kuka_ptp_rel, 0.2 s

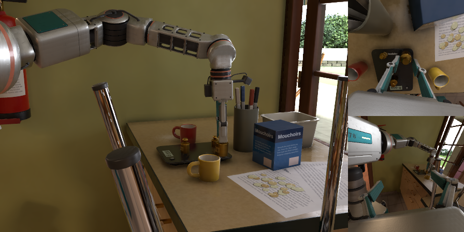R joints 44 24 -22 95 -90 107 -110, 467 -67 272, -39 92 -7, 85 39 37, 144. L joints -56 115 34 59 -92 88 -10, 528 735 87, 4 3 -100, 52 -85 0, 43. Torso joints 308. Camera 970 -325 421, -49 84 -23, 86 50 0

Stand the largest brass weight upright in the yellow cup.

L: PTP_REL {A1 0.09, A2 0.04, A3 -0.05, A4 -0.05, A5 0.01, A6 0.14, A7 -0.11}
L: GRIP(14.8)
